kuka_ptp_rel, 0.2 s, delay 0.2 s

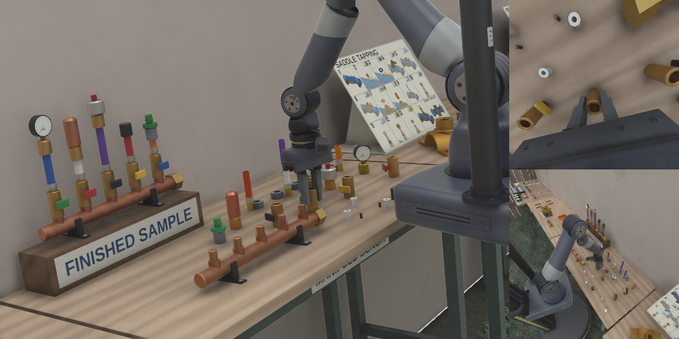R joints -20 47 100 0 33 -162, 440 140 32, 0 0 -100, -3 100 0, 26. Torso joints 507. Base. Camera -971 1297 562, 79 -57 -24, -60 -79 -13

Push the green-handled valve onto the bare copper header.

PTP_REL {A1 -2.37, A2 -4.24, A3 0.17, A4 -0.06, A5 4.12, A6 9.42}
GRIP(0.1)
